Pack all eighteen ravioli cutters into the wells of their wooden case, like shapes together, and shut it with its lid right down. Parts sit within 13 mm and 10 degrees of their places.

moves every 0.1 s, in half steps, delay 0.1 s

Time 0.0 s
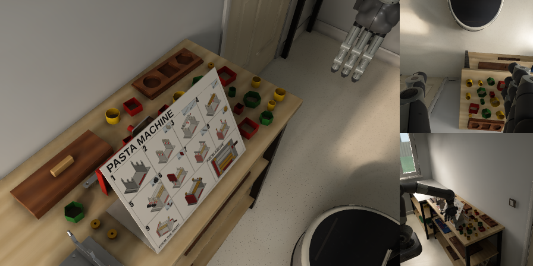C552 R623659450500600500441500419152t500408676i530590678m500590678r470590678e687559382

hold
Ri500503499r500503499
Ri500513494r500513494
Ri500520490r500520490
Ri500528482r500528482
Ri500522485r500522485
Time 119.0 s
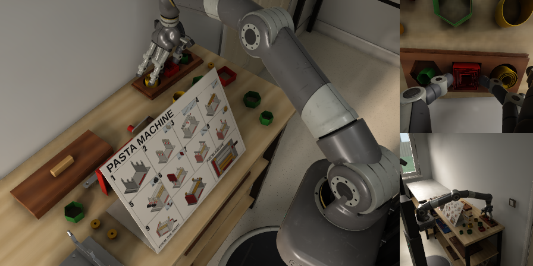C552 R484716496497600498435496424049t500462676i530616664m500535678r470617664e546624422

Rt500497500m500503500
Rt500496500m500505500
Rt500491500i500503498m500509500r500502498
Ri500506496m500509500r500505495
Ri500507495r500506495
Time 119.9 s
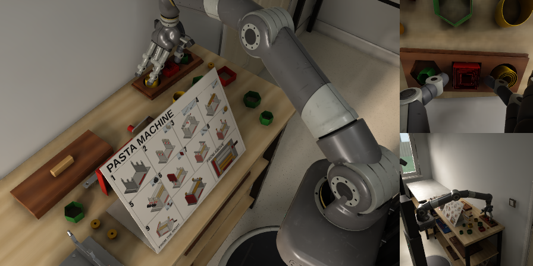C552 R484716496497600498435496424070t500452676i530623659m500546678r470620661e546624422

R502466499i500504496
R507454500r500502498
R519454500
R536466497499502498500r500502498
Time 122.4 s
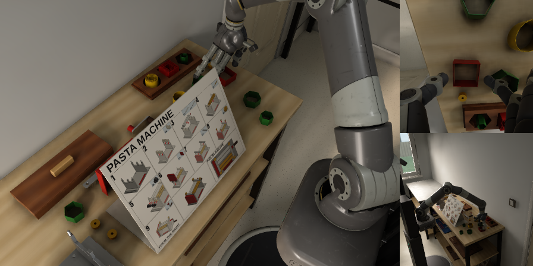C552 R536714491498600497428497431071t500452676i530622660m500546678r470623659e575594417

R500518500
R500514500
hold
hold
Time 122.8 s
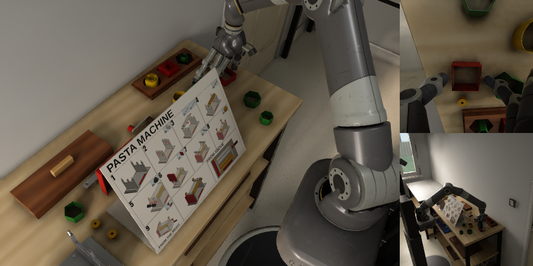C552 R536718492498600497428497431071t500452676i530622660m500546678r470623659e574596419

hold
hold
Rt500504500i500503497m500496500r500502498
Rt500506500m500494500
Rt500502500i500501499m500496500r500501499
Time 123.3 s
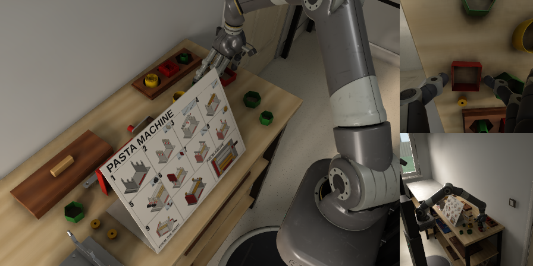C552 R536718492498600497428497431068t500453676i530622660m500545678r470622659e574596419

Rt500503500i500503497m500497500r500503498
Rt500505500m500494500
hold
Rt500505500
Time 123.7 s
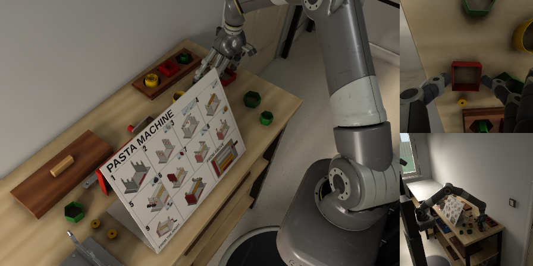C552 R536718492498600497428497431058t500457676i530620661m500539679r470623658e574596419

Rt500501499m500497499
R502498499t500501500i500502498r500497503
R500486500i500501499m500496499r500494505
R500468500t500503500r500493506
R499450498i500501499
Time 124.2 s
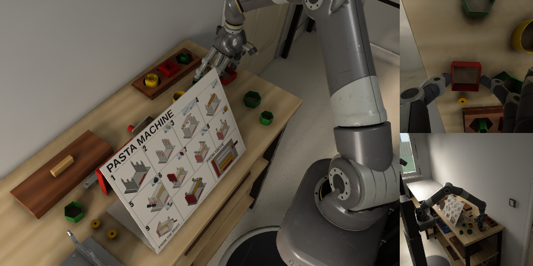C552 R536716492498600497428497431056t500458676i530619662m500537678r470621660e574595418

R494440499r500496503
R482446502
R464460503500498500500
R442476505500496500500
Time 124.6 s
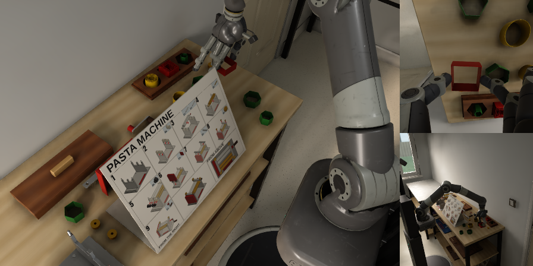C552 R533704492498600498428497431056t500458676i530617664m500537678r470616664e575591414

R422486506500496500500
R408492508499496498500
R401492507500494500500
R398494507501494502500
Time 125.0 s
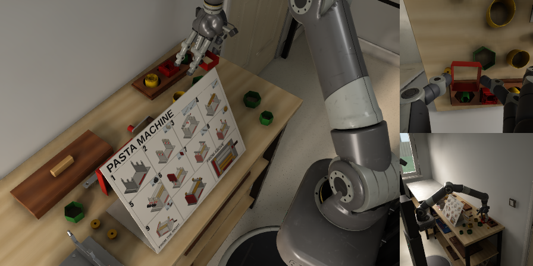C552 R515701493498600497431497428055t500458676i530617664m500537678r470616664e567596416

R401494507500496500500
R405498507500496500500
R413502507501496502500
R430510506501496502500
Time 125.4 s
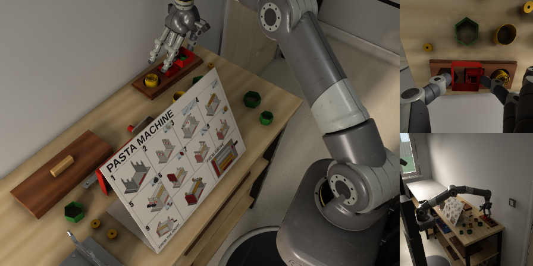C552 R496700495498600497433496426055t500458676i530617664m500537678r470616664e554609419

R451520505
R473528502
R489528502
R497518499
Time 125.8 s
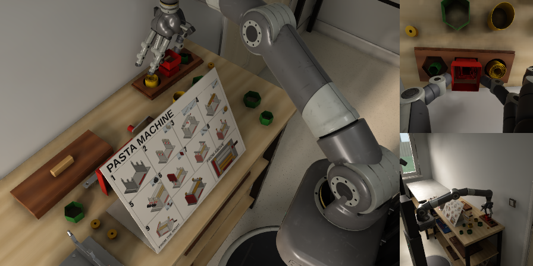C552 R484705496498600497434496425055t500458676i530617664m500537678r470616664e546620421

hold
hold
hold
hold
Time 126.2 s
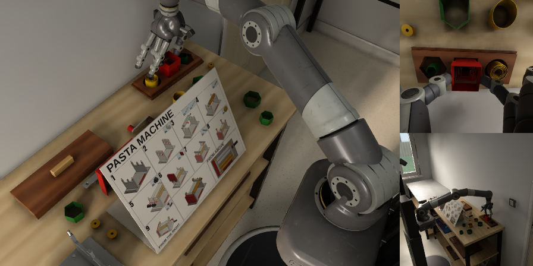C552 R484706496498600497434496425055t500458676i530617664m500537678r470616664e546621421

R498502501502500499500
R498506501
R499510498
R500512500
R500512500
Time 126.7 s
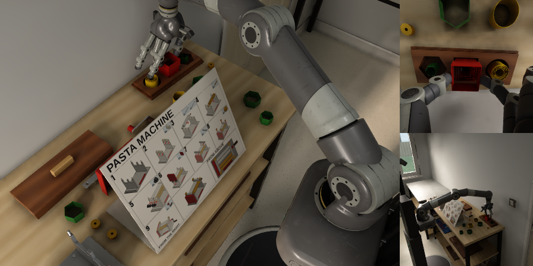C552 R484708496498600498434497425055t500458676i530617664m500537678r470616664e545621421

R500514500
R500516500
R500518500
R500518500
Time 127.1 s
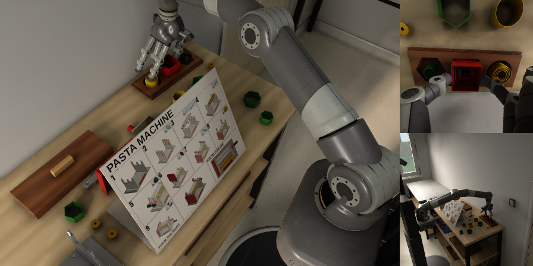C552 R484711496498600498434497425055t500458676i530617664m500537678r470616664e545623421

R500516500
R500512500
R499510498
R499508498
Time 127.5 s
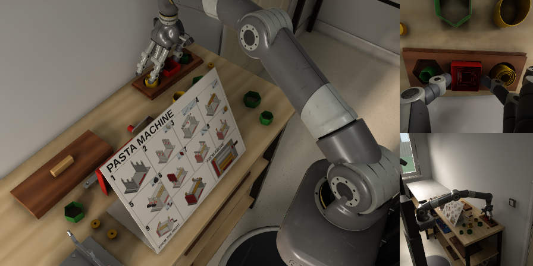C552 R484714496498600498434497425055t500458676i530617664m500537678r470616664e545624422

R500506500
R500504500
hold
hold
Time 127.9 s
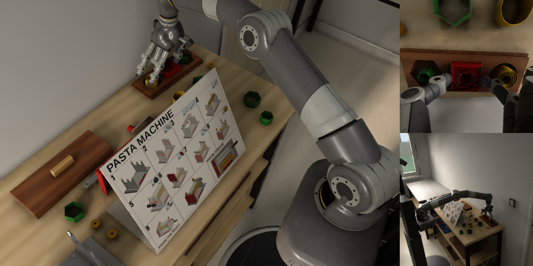C552 R484716496498600498434497425055t500458676i530617664m500537678r470616664e545625422

hold
Rt500501500i500501499m500498500
R500498500t500501500i500501500m500499500
Rt500498500i500501500m500502500
Rt500497500m500503500
Rt500495500m500504500
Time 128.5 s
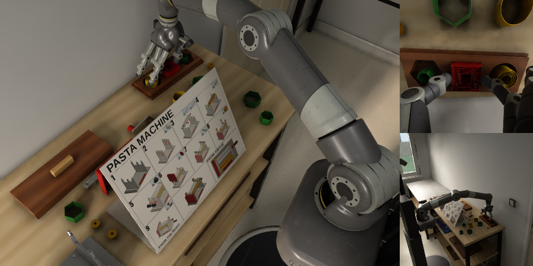C552 R483716496498600498434497425058t500458676i530617664m500539678r470616664e545624422

Rt500495500i500502499m500506500r500502498
Ri500505496r500506496
Ri500506495r500507495
Rt500499500i500506495r500506495
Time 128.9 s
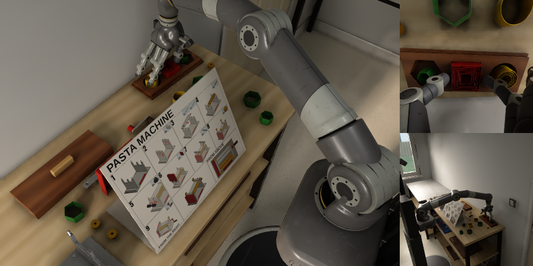C552 R483716496498600498434497425067t500453676i530619662m500544678r470619661e545624422

Rr500503497
R500492500i500502498
R500476500
R502460496500498500500i500501499r500503497
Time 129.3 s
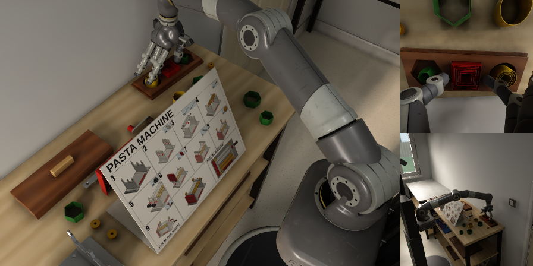C552 R483715496498600498434497425068t500453676i530623658m500545678r470620661e545624422

R505448492500496500500i500503497
R507452481500492500500r500503497
R512468467500484500500r500503497
R518486449500476500500r500506494
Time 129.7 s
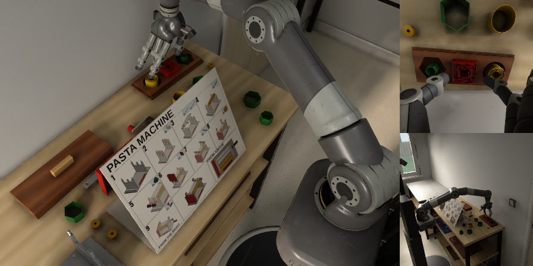C552 R485705493498600498438497421068t500453676i530622659m500545678r470618663e547617419

R521494435500470500500
R524498429499466498500
R526502425497464499500
R525504426497464499500
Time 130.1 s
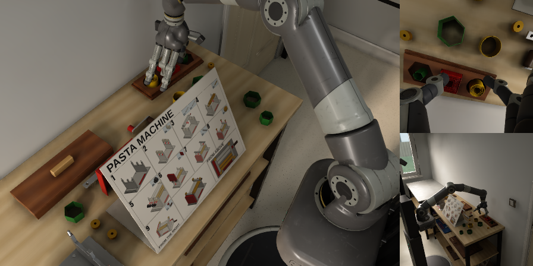C552 R490704478499600498459498409068t500453676i530622659m500545678r470619662e553601413

R524504429497466499500
R520510438497472499500
R515520453499478498500
R510528468500486500500
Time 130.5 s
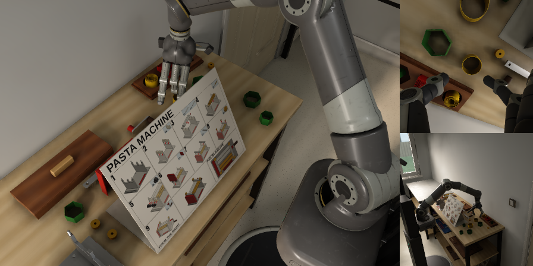C552 R494706463499600497482497402068t500453676i530622659m500545678r470619662e559591407

R506532482498492501500
R501526494
hold
R500502500
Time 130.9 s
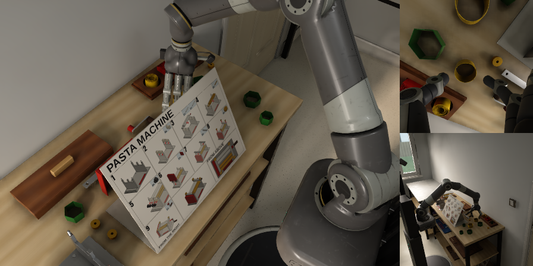C552 R495712460499600496488496401068t500453676i530622659m500545678r470619662e560590407

hold
hold
R503508501t500502499i500502498m500497499r500505496
R503518501501500497500i500499500r500503497
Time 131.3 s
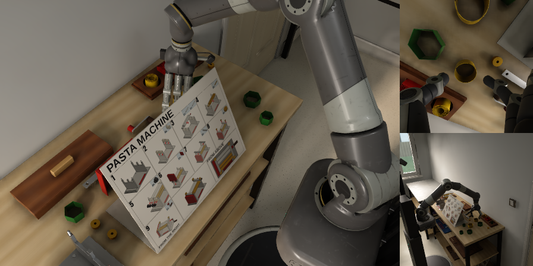C552 R496712460499600496488496401068t500453676i530622659m500545678r470619662e560591408

R503522501i500502498r500505496
R500522500500500500500t500501500i500505496m500500501r500505496
R502518499i500503497r500505496
R500514500i500505496
